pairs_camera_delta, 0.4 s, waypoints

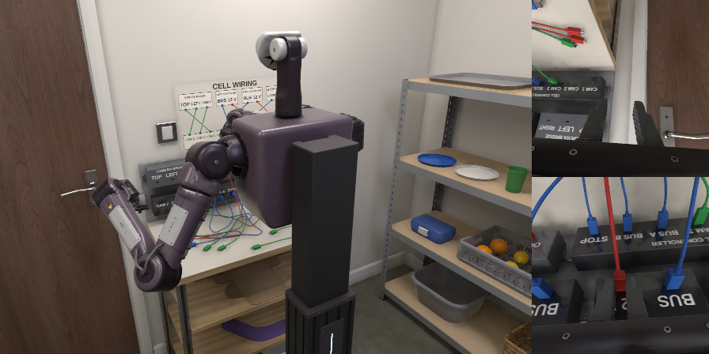R -187 -38 1687, -22 64 73, -88 19 -43, 12. L -465 119 1325, -20 33 92, -96 12 -25, 31. Base. Camera 792, -2 -93 -36

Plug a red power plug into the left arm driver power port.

R: position x=-5 y=-3 z=+11 rotation rx=+0.5 ry=+0.0 rz=+0.4 grip=-12 | L: position x=-1 y=+0 z=+2 rotation rx=-0.1 ry=+0.0 rz=+0.0 | base forward=+0 left=+0 turn_left=+0.0
